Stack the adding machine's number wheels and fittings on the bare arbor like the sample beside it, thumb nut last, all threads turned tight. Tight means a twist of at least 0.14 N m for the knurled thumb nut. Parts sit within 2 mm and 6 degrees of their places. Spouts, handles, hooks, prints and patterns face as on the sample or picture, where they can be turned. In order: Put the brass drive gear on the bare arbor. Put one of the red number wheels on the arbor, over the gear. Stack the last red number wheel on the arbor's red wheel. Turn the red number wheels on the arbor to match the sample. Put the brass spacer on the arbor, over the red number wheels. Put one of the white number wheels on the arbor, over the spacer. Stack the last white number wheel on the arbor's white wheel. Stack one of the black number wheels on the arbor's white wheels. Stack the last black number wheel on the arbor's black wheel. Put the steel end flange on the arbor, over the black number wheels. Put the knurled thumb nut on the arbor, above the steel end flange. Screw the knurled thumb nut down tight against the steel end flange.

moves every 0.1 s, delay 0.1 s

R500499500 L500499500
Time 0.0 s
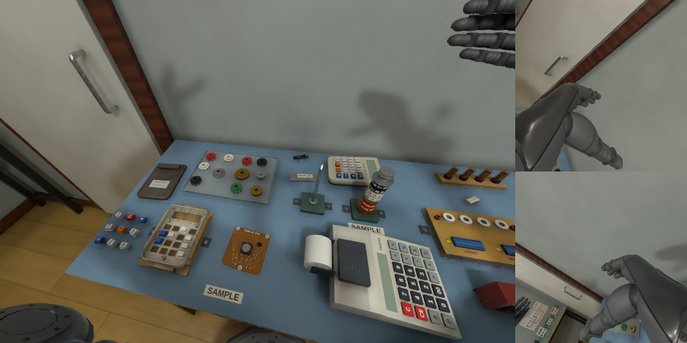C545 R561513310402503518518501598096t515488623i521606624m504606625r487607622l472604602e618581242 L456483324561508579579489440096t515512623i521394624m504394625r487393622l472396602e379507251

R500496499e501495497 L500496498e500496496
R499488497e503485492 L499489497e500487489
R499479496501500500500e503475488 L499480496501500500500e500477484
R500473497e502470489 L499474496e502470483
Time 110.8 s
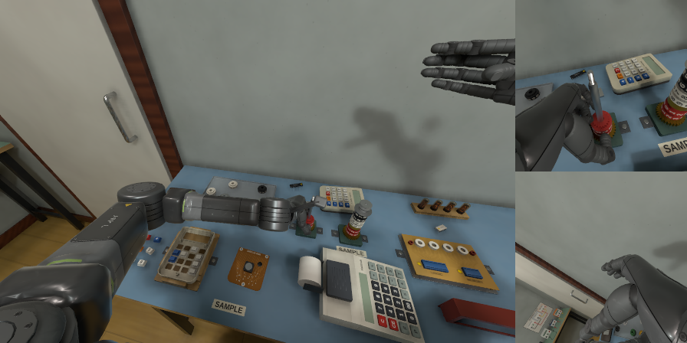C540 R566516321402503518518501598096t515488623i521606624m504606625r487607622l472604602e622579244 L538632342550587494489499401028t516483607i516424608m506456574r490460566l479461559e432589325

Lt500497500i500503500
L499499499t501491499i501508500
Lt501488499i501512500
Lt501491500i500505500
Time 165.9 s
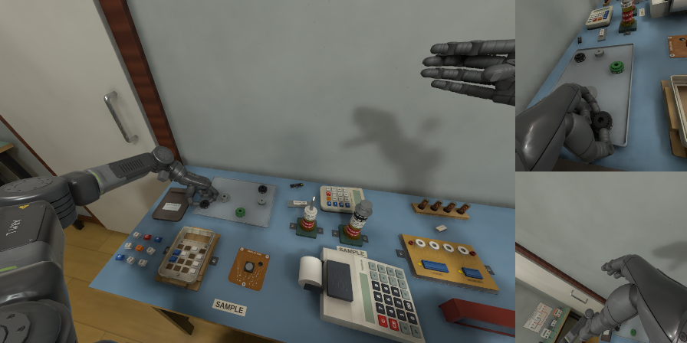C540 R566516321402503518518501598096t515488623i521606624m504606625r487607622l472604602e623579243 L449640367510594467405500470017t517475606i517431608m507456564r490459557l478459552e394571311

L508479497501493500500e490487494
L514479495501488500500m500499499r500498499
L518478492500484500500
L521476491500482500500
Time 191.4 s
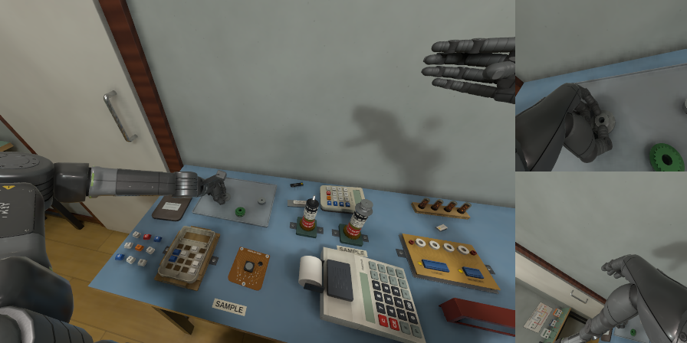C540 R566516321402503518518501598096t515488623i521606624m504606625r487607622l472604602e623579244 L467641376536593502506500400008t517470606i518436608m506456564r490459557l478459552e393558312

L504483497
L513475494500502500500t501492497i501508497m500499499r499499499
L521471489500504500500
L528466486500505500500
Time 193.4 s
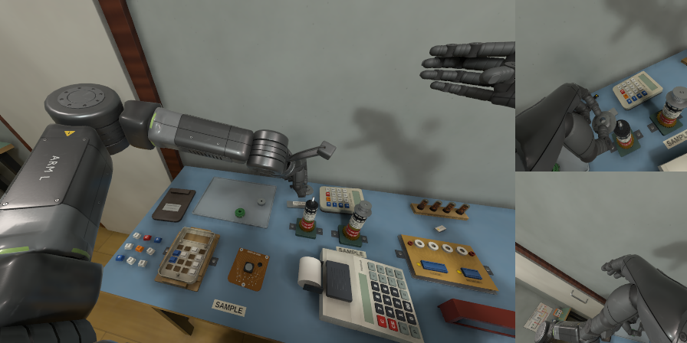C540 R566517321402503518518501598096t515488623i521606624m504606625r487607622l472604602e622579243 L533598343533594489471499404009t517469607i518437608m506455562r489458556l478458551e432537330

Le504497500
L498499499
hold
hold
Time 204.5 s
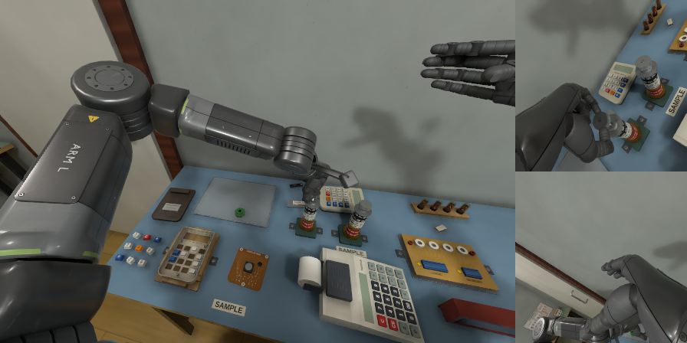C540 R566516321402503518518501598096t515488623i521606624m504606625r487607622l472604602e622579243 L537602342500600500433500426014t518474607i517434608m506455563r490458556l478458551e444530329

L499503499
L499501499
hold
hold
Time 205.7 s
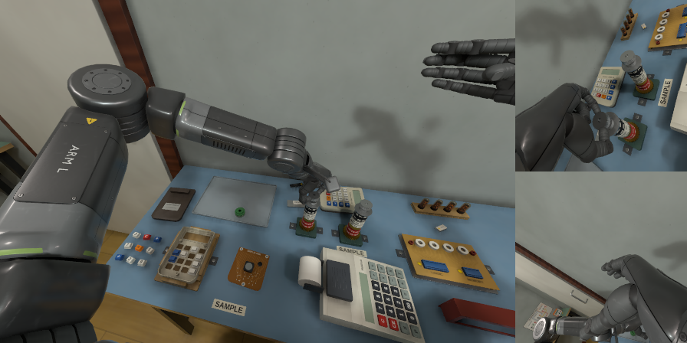C540 R566516321402503518518501598096t515488623i521606624m504606625r487607622l472604602e622579243 L537605342500600500411500454014t517473606i517434608m506455563r490457556l478458551e440531329

L499499499500534500500e489523505
L500499499500533500500e493540508
L499500499500536500500e498547508
L499500499500539500500
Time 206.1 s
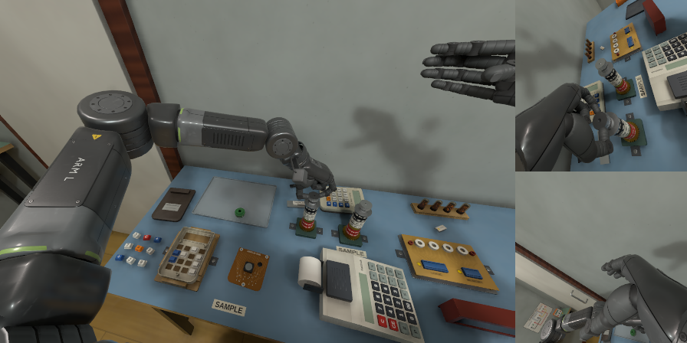C540 R566516321402503518518501598096t515488623i521606624m504606625r487607622l472604602e622579243 L537605342500600500400500502014t517473607i517434608m506455563r490457556l478458551e438546332

L499500499500544500500
L499500499500549500500
L499500499500552500500e543516501
L499500499500554500500
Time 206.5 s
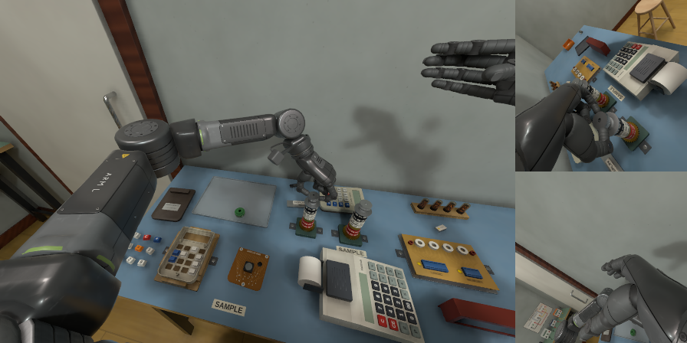C540 R566516321402503518518501598096t515488623i521606624m504606625r487607622l472604602e622579243 L538605342499600500423500564014t517473606i517434608m506455563r490457556l478458551e449556333

L499500498501555500500
L498500498501554500500e559498490
L498500499500554500500
L498500499501555500500
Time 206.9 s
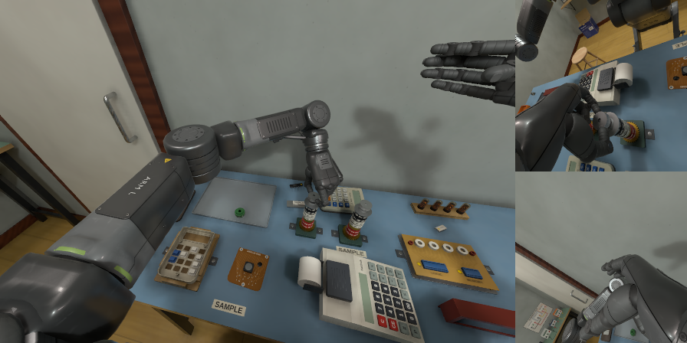C540 R566516321402503518518501598096t515488623i521606624m504606625r487607622l472604602e622579243 L538605341500600500492500600014t517473606i517434608m506455563r490457556l478458551e473556329

L498499499501546500500e546492481
L498499499501525501500
L498499500501508501500
hold
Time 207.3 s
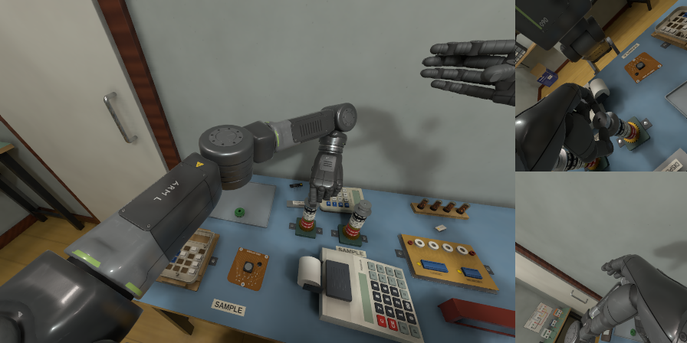C540 R566516321402503518518501598096t515488623i521606624m504606625r487607622l472604602e622579243 L537605341500600499534501594014t517473606i517434608m506455563r490457556l478458551e485554324

hold
Lt500494498i502509497
Lt500499500i500502500
Lt500501500i500499500
Lt500502500i500498500
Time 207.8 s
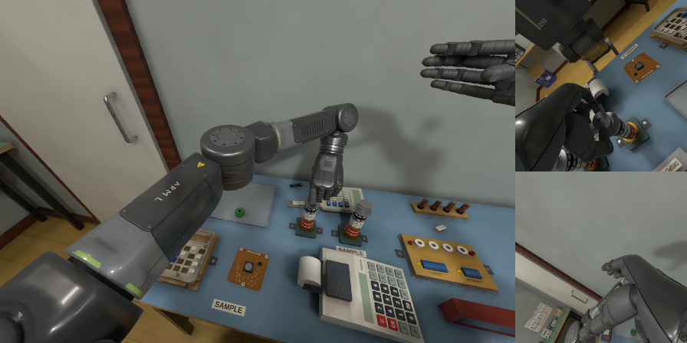C540 R566516321402503518518501598096t515488623i521606624m504606625r487607622l472604602e622579244 L537605341500600500534500594015t517474607i517433609m506455563r490457556l478458551e485554324

Lt500503500i500498499
Lt500503500i500498499
L498499499t499503500i499496500m500501503r500501502l500501502
Li499497500m500502507r500503504l500501503
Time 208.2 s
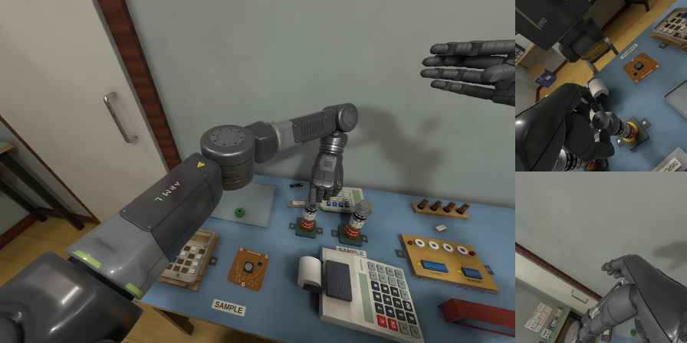C540 R566516321402503518518501598096t515488623i521606624m504606625r487607622l472604602e622579243 L537605341500600500534500594021t517478607i517429608m506456565r490458557l478459552e485554324

Li500498500m500502508r500502506l501503504
Lm500500506r500500504l501501505
L499499499500497500500m500500504r500500503
L499500499500490500500r500500502l501500503
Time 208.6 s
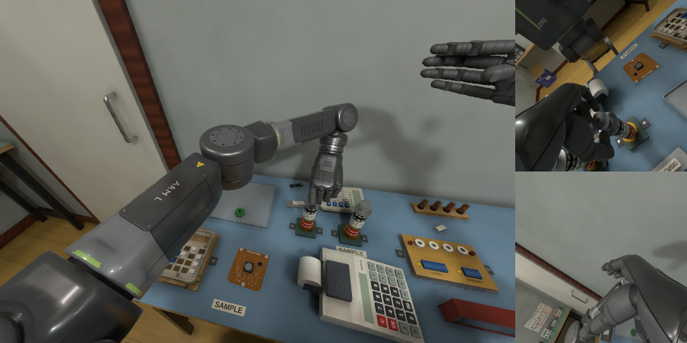C540 R566516321402503518518501598096t515488623i521606624m504606625r487607622l472604602e622579243 L537605341500600500532500595021t516478607i517428608m506457572r490459563l478461557e485554324

L499501499500479500500m500500502r500500502l500500502
L499500500500463499500r500500502l500500502
L499499501500452499500r500500502e449502517
L498498500500446500500
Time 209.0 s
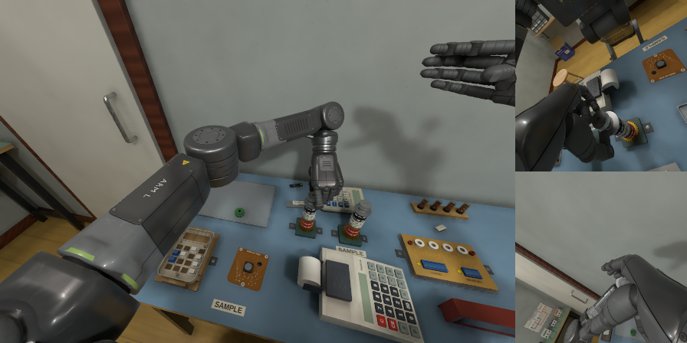C540 R566516321402503518518501598096t515488623i521606624m504606625r487607622l472604602e622579243 L538606342500600501484499599022t516479607i517428608m506457574r490459565l478461559e471556330

L498498499500445500500
L499498499500446499500e441495506
L499498500500447499500
L498498500500447499500
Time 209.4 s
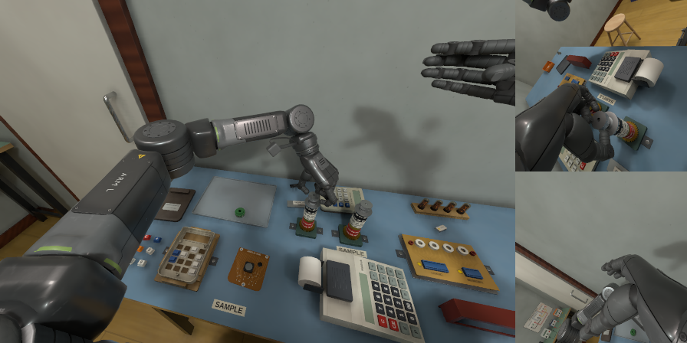C540 R566516321402503518518501598096t515488623i521606624m504606625r487607622l472604602e622579243 L538606342498600500419499559022t516479607i517428608m506457574r490459566l478461560e448554333

L498499500500450499500e465471496
L499499499500457499500
L499498499500463499500
L499499499500466499500e500465493
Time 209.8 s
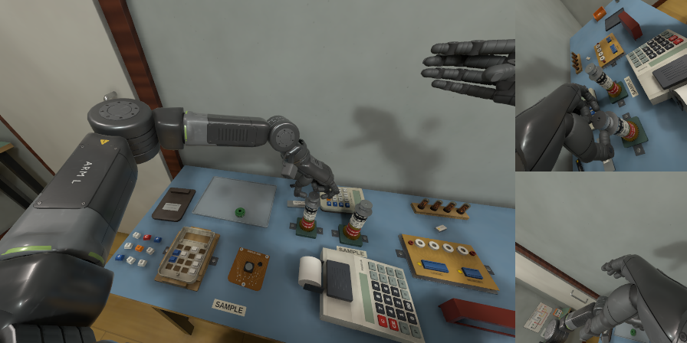C540 R566516321402503518518501598096t515488623i521606624m504606625r487607622l472604602e622579243 L537606342499600500400499498022t516479607i517428608m506457574r490459566l478461560e438541332

L499499499500467499500
L499499498500468500500e506482496
L499499499500468500500e504505502
L498499500500464500500e507511504
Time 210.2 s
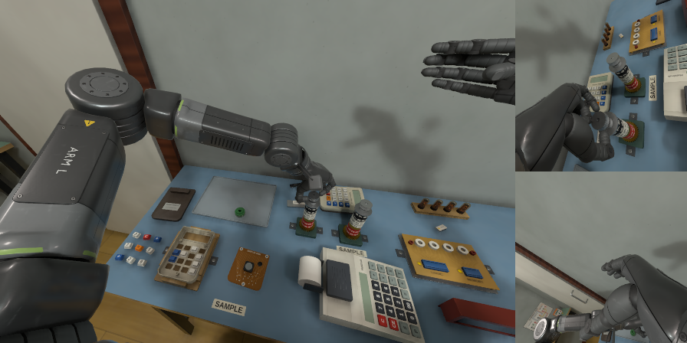C540 R566516321402503518518501598096t515488623i521606624m504606625r487607622l472604602e622579244 L537606342500600500415499447022t516479607i517428608m506457574r490459566l478461560e440534330

L498498501500459500500
L499499499500455500500
L500498499500450500500e540492498
L500499498500447500500
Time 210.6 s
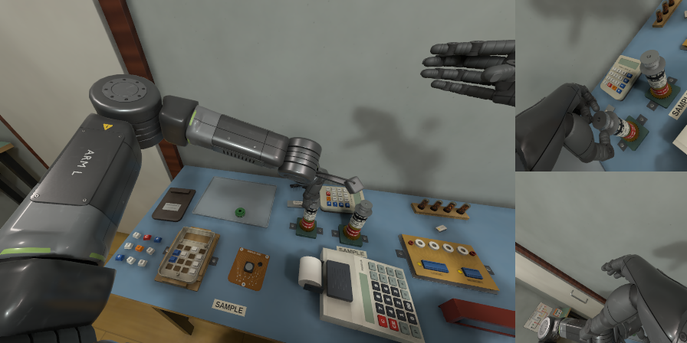C540 R566516321402503518518501598096t515488623i521606624m504606625r487607622l472604602e622579243 L537605342501600499467499406022t516479607i517428608m506457574r490459566l478461560e450533330

L499499499501445501500
L499499499500446501500e551502492
L499499498500446500500
L498499498500445500500
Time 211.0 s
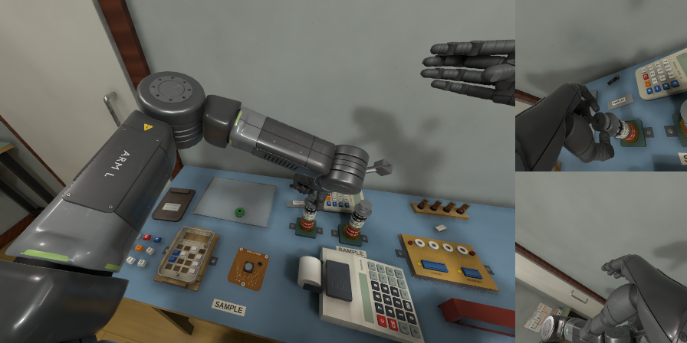C540 R566517321402503518518501598096t515488623i521606624m504606625r487607622l472604602e622579243 L537606342501600500535500406022t516479607i517428608m506457574r490459566l478461560e470535328

L498500498499446501500e540515490
L500499498500446500500
L500499498500446500500e530526492
L499499498500452500500e524519492
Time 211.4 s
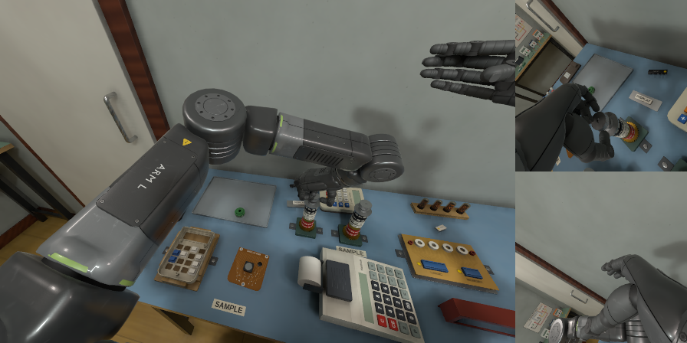C540 R566516321402503518518501598096t515488623i521606624m504606625r487607622l472604602e622579244 L537606341500600500595500468022t516479607i517428608m506457574r490459566l478461560e484542324

L498499499500472500500
hold
hold
hold
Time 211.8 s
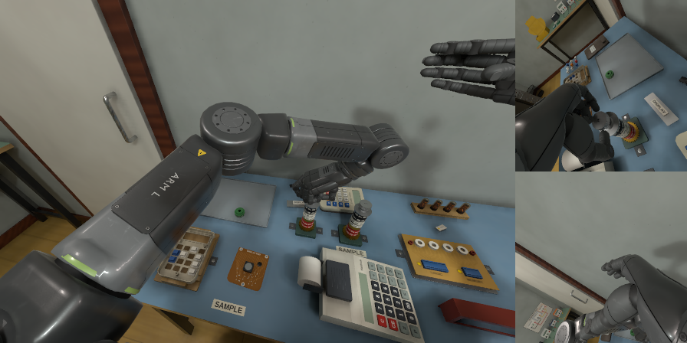C540 R566516321402503518518501598096t515488623i521606624m504606625r487607622l472604602e622579244 L537605341500600500599500483022t516479607i517428608m506457574r490459566l478461560e487544322

hold
L499500500500500500500
hold
hold
hold
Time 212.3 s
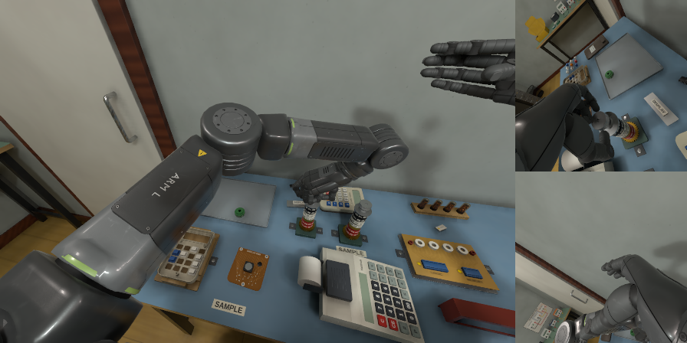C540 R566516321402503518518501598096t515488623i521606624m504606625r487607622l472604602e622579244 L537606341500600500599500483022t516479607i517428608m506457574r490459566l478461560e487544322

Lt501496500i500504500
L498499500t501490500i501510500
Lt501489500i501512500
Lt500496500i500503500
Lt500500498i501503497m500500499
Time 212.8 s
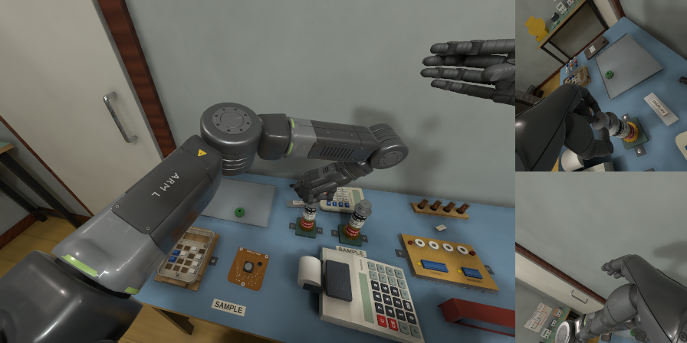C540 R566516321402503518518501598096t515488623i521606624m504606625r487607622l472604602e622579244 L537605341500600501599500483014t517474608i517433609m506457574r490459566l478461560e487544322

Lt500495496i501507495m500500497r500500497l501500497
Lt501490495i502511494
Lm500500497r500500497
Lt501488496i502512495m500500497r500500497l501500498
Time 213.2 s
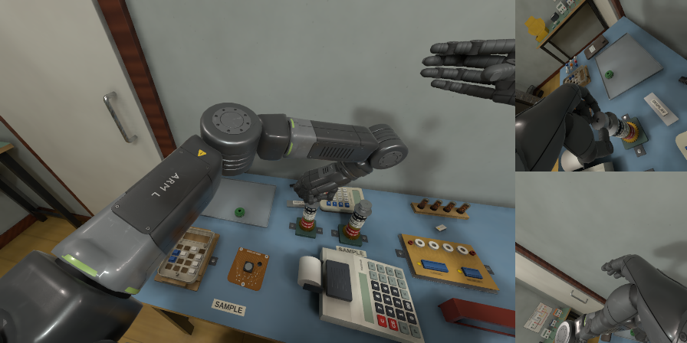C540 R566516321402503518518501598096t515488623i521606624m504606625r487607622l472604602e622579244 L537606341500600500599500483014t517474606i517434607m506457570r490459562l479461557e487544322

Lm500500497l501499498
L498499499500507500500m500500497r500500497l500500498
L498499500500527500500m500500497l500500498e487498506
L498499500500546500500m500500497r500499497l500500498
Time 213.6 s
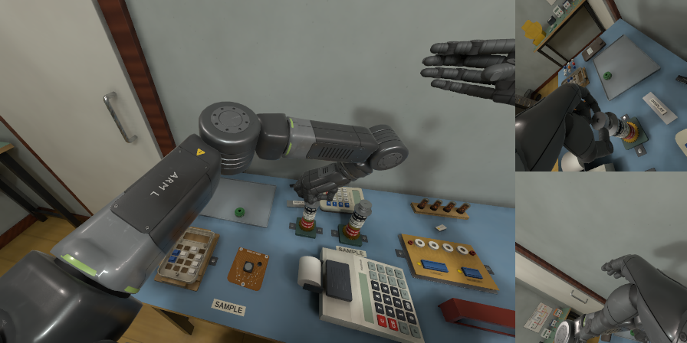C540 R566516321402503518518501598096t515488623i521606624m504606625r487607622l472604602e622579244 L536606341500600500594500467014t517474607i517434608m506456567r490460560l479460554e484544323

L498499500500554500500
L498499500500555500500m500499497r500499498l500499498e469483509
L498499501500555500500
L498499501500555500500
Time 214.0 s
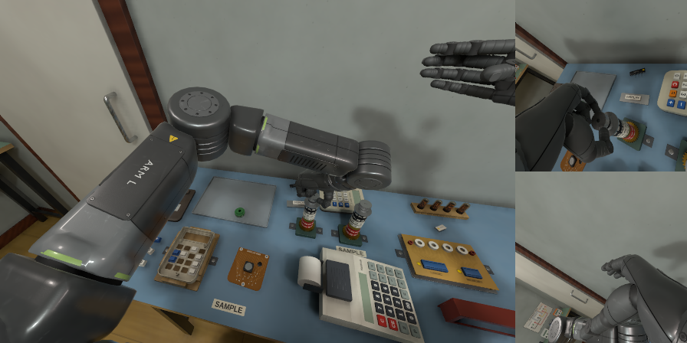C540 R566516321402503518518501598096t515488623i521606624m504606625r487607622l472604602e622579244 L537606342500600500542500409014t517474607i517434608m506456563r490458557l478459552e471538328

L498500501500556500500m500499499r500499499l500499499e455493508
L498500501500555500500
L499500500500555500500e450502505
L499500500500554500500
